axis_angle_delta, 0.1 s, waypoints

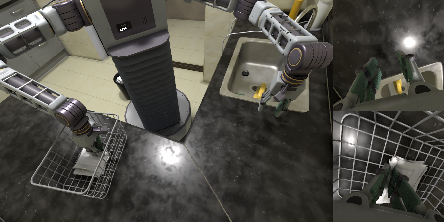R 534 -339 780, 14 -8 -99, 85 -51 16, 9. L 676 364 849, -7 -8 -99, -70 -70 10, 50. Camera 950 -80 1408, -61 10 -78, 34 93 -14

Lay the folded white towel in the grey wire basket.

right position: 0.2 -0.2 1.0; rotation: 0.25 0.97 0.01 0.4; gripper: 0.5
left position: 0.0 0.0 0.0; rotation: -0.69 0.72 0.05 0.8
